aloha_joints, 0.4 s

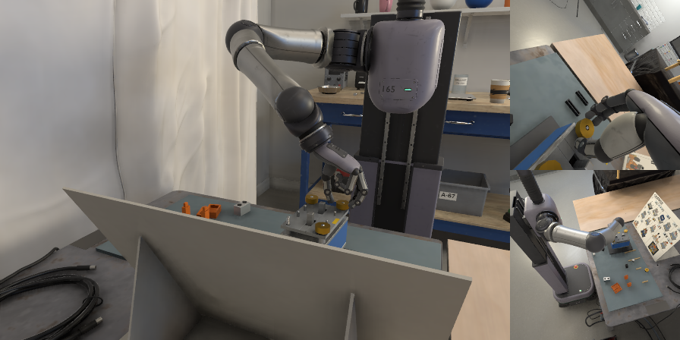R joints 100 45 59 103 128 41 118, 440 -47 875, 0 0 -100, -8 100 -1, 27, tips 12 20 104, 20 59 106, 5 60 106, -8 36 47. Torso joints 777. Base. Camera 1099 101 1146, -85 -43 -31, -45 89 0
[1.752, 0.794, 1.027, 1.792, 2.228, 0.721, 2.058, 0.34, 0.012, 0.020, 0.104, 0.020, 0.059, 0.106, 0.005, 0.060, 0.106, -0.008, 0.036, 0.047, 0.777, 0.000, 0.000, 0.000]

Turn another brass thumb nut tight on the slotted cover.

[1.648, 0.538, 1.187, 1.431, 2.337, 1.378, 1.281, 0.34, 0.012, 0.020, 0.104, 0.020, 0.061, 0.105, 0.005, 0.060, 0.106, -0.008, 0.035, 0.051, 0.777, 0.000, 0.000, 0.000]
